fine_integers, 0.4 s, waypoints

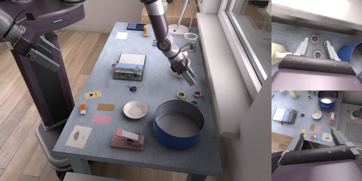R 375 -31 315, 33 60 -73, 91 -40 8, 94. L 567 505 96, 56 37 -74, 64 -76 10, 55. Camera 1008 -173 706, -59 45 -67, 60 80 1
37463,-3089,31494,-21971,-14797,-9226,9400,56654,50539,9596,-26084,-10171,-10472,5502

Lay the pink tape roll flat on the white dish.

37333,-3131,31556,-21958,-14802,-9256,9400,58065,51975,7095,-24964,-10122,-12092,5502
